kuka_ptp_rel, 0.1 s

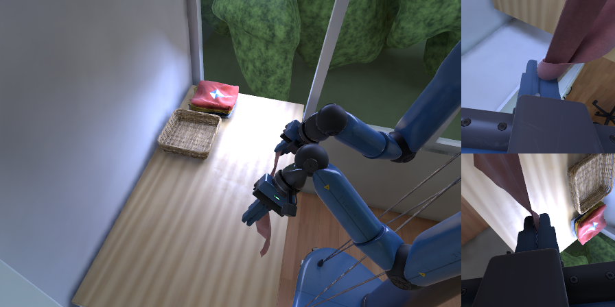R joints -32 3 124 -25 -106 -62, 467 -79 336, 48 -18 -86, 86 -9 50, 6. L joints -22 1 122 -35 -100 -80, 494 181 334, 49 41 -77, -86 9 -49, 5. Torso joints 840. Base. Camera 433 581 1036, 19 -63 -75, -95 -31 3

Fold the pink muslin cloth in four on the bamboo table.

R: GRIP(0.0)
L: GRIP(0.5)
